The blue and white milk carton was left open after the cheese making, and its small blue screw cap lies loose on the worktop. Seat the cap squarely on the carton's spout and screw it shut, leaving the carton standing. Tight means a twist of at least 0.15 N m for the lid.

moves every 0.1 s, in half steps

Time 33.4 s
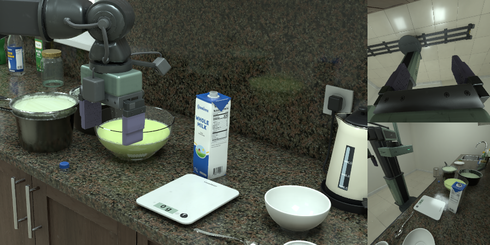C520 R471591486500600500573500432094e446542490

R500500500500500500460
R494500519500496500460
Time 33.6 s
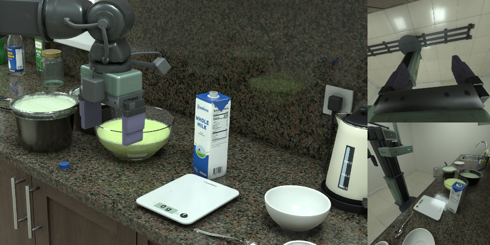C520 R471591486500600500574500432094e446542490

R485500548500488500460
R476500576500480500500
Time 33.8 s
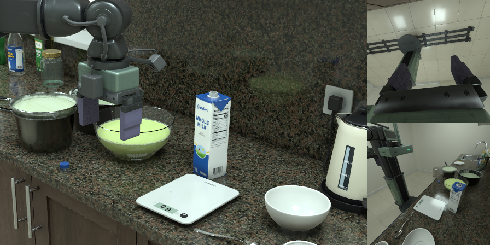C520 R469591493500600500578500437083e445542494

R468500596500472500460
R465500609500470500470
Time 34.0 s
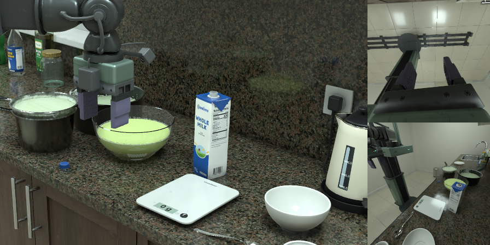C520 R465591505500600499584499446055e441542503

R464500612503470500500
R464500612503470500500
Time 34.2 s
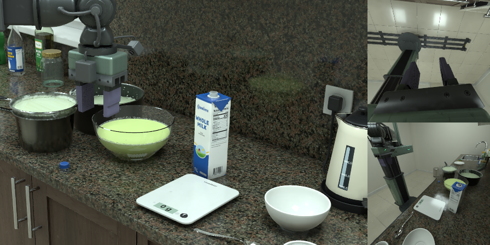C520 R461591517500600500590500456046e437542512

R464500612500470500500
R464500612500470500500
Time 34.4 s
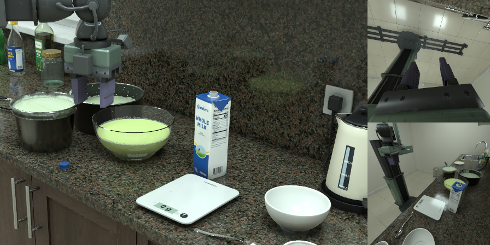C520 R457591530500600499594499467046e433542522

R464500612503468500500
R464500612503468500500
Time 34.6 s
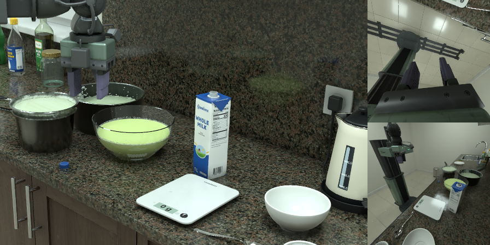C520 R453591542501600499598499479046e430542532

R464500612501470502500
R464500612501470502500
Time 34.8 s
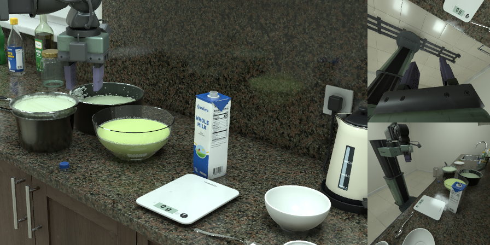C520 R449591554500600499599500490046e427542542

R464500612503470500500
R464500612503470500500
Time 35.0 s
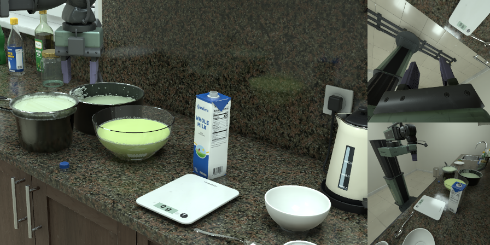C520 R445591567500600499600500501046e424542551

R465500613501468502500
R465500613501468502500
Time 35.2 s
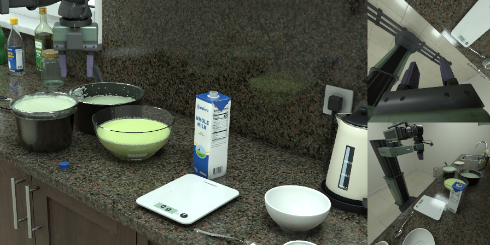C520 R441591579500600499599500514046e421542562

R465500613503470500500
R465500613503470500500
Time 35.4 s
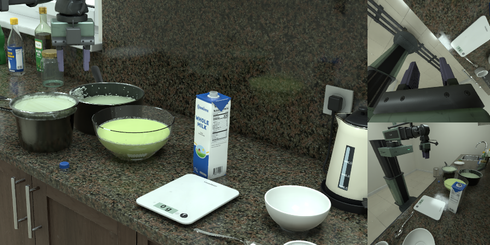C520 R437591592500600499597500525046e419542572

R465500613501470502500
R465500613501470502500
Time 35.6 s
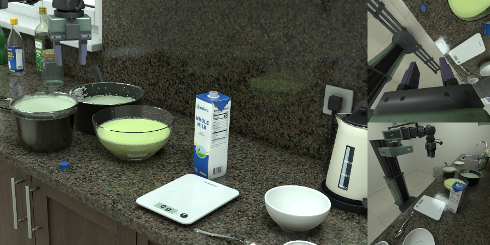C520 R433591604500600499593500536046e417542583

R464500612502470499500
R470500595502474499500
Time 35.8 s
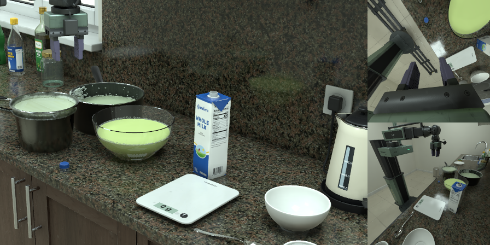C520 R429591616501600499589500546046e414542594

R480500571501480502500
R489500543501488502500
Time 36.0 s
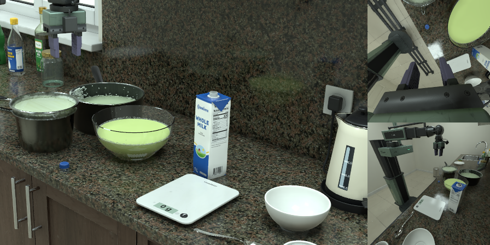C520 R427591623500600499585500552046e412542601

hold
hold
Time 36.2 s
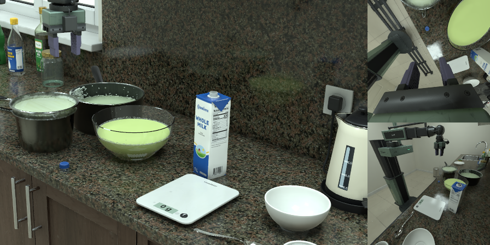C520 R426591624500600500585500553046e412542603

hold
R498500504
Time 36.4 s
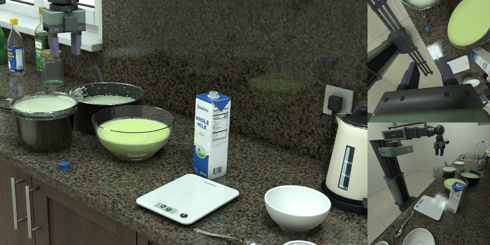C520 R426591624500600500585500553046e412542603

R484500516
R475500527
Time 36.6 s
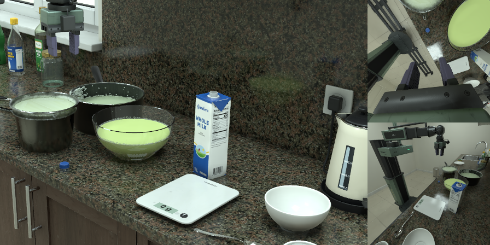C520 R424591626500600500585500553046e411542604

R482500520
R495500506
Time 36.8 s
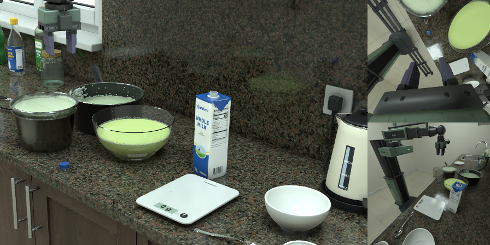C520 R423591628500600500585500553046e409542607

hold
hold
hold
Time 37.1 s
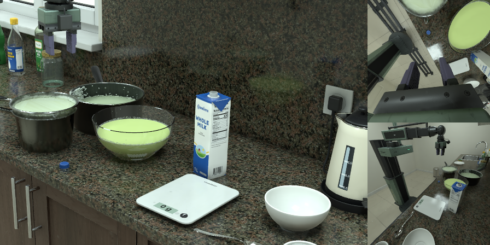C520 R423591628500600500585500553046e409542607

R500504500
R500512500e500512500
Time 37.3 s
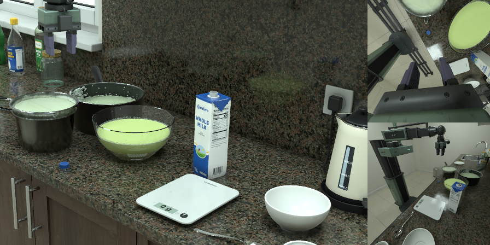C520 R423591628500600500585500553046e409542607

R500522500e500522500
R500530500e500530500
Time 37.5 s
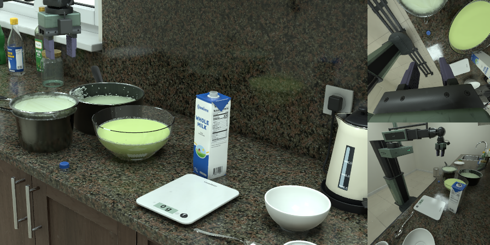C520 R423594628500600500585500553046e409544607

R500538500e500536500
R500544500e500542500
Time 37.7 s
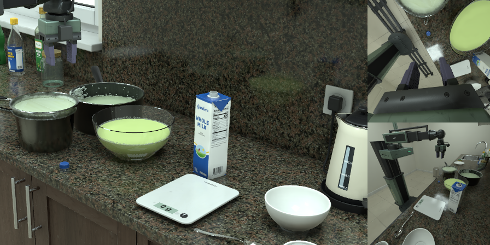C520 R423599628500600500585500553046e409549607

R500552500e500544500
R500556500e500542500
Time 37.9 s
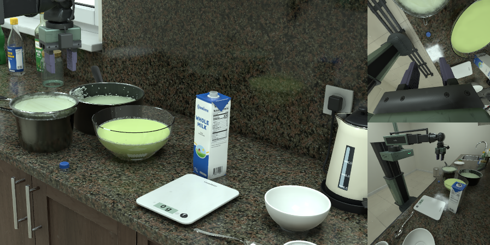C520 R423604628500600500585500553046e409554607

R500554500e500542500
R500556500e500542500
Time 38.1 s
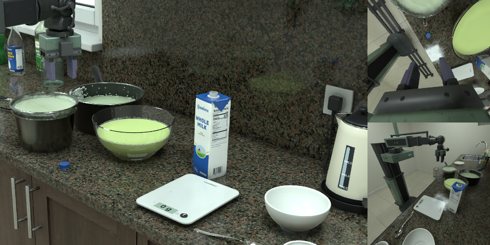C520 R423609628500600500585500553046e409559607

R500554500e500542500
R500556500e500542500
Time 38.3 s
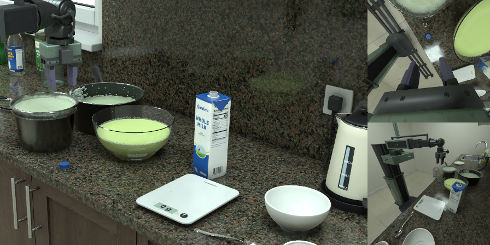C520 R423614628500600500585500553046e409564606

R500556500e500542500
R500556500e500542500
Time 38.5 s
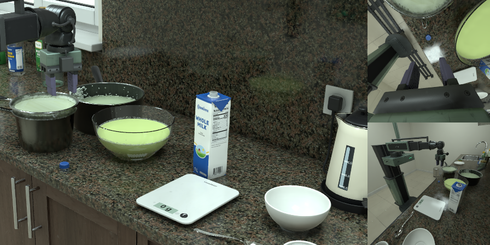C520 R423619628500600500585500553046e409569607

R500556500e500542500
R500556500e500542500
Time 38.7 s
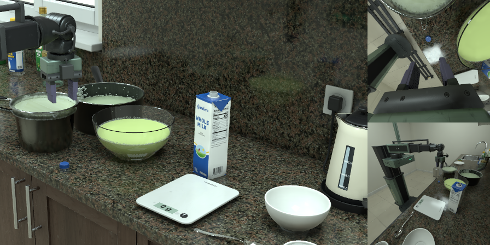C520 R423624628500600500585500553046e409574606

R500556500e500542500
R500556500e500542500
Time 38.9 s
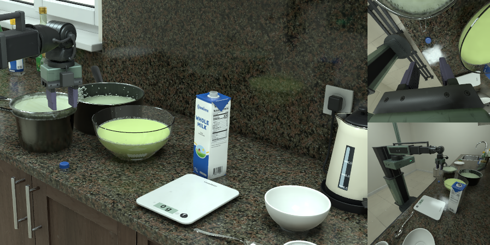C520 R423629628500600500585500553046e409579606

R500556500e500542500
R500556500e500542500
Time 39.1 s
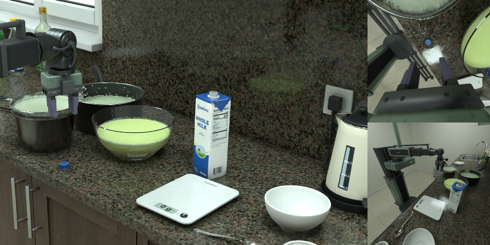C520 R423634628500600500585500553046e409584606

R500558500e500542500
R500556500e500542500
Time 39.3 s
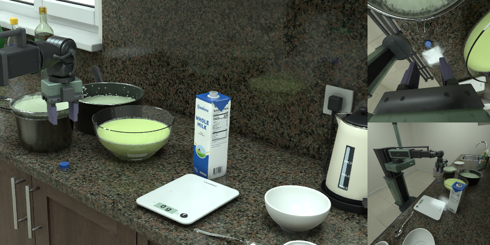C520 R423639628500600500585500553046e409589606

R500556500e500542500
R500556500e500542500
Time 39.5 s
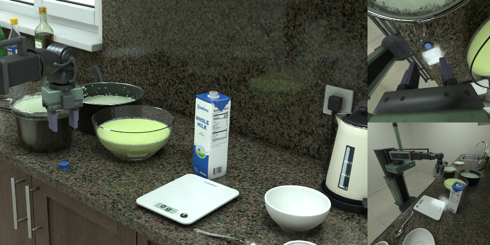C520 R423644628500600500585500553046e409594606

R500556500e500542500
R500556500e500542500
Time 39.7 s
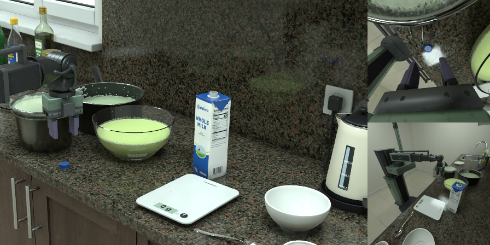C520 R423649628500600500585500553046e409599606

R500554500e500542500
R500552500e500542500
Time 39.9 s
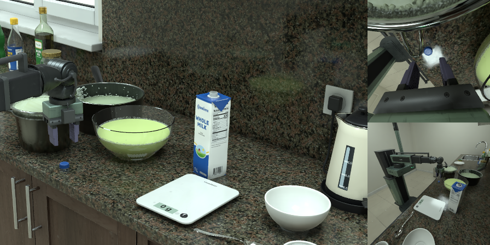C520 R423654628500600500585500553046e409604606

R500548500e500542500
R500540500e500540500
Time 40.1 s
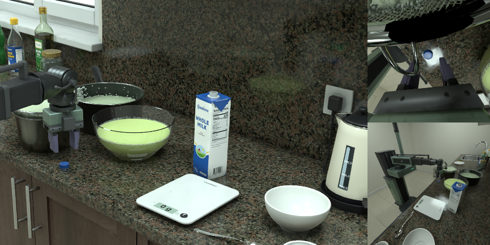C520 R423659628500600500585500553046e409609606

R500526500e500526500
R500512500e500512500
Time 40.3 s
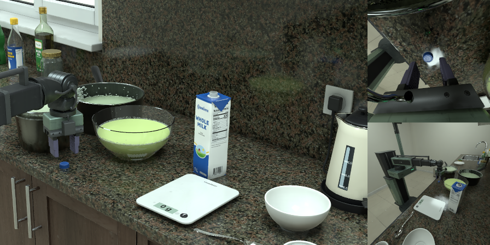C520 R423661628500600500585500553046e409612606

hold
hold
R500500500
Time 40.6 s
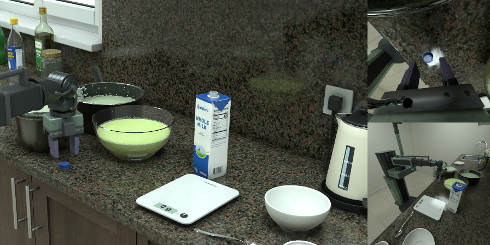C520 R423661628500600500585500553046e409612607

R500506500e500506500
R500520500e500520500
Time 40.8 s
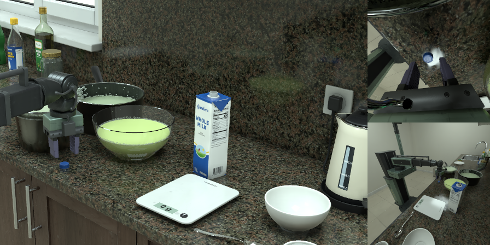C520 R423662628500600500585500553046e409613606

R500534500e500534500
R500542500e500540500
